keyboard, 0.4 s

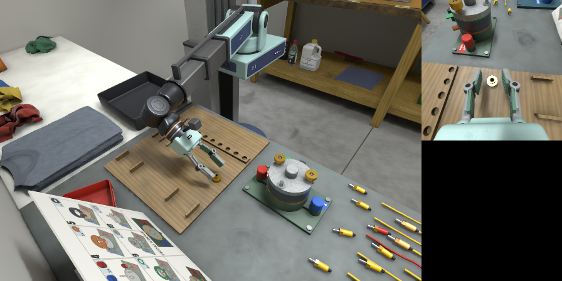R -23 524 455, 69 57 -44, -54 0 -84, 41. Camera 581, -4 68 74, 100 6 0

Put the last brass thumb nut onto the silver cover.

> a1 f11 w1
